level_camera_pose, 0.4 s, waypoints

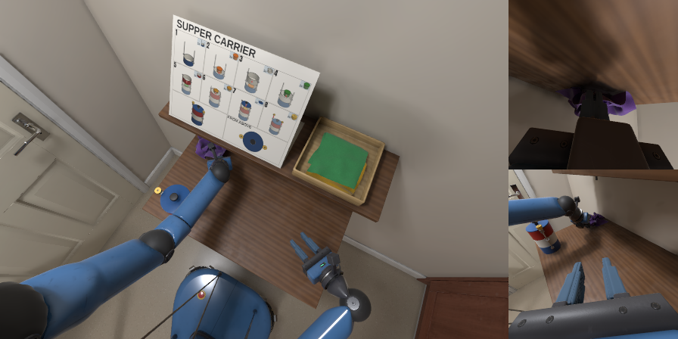R 154 800 104, -51 41 76, 83 0 56, 31. L -134 988 476, -11 77 62, -98 2 -19, 2. Base. Camera 1037, 2 92 40, 100 -2 0
R538700276449541576583500556031 L467747369489577562402502481002 B500500500

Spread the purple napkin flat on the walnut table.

L470743361490574566402504481003
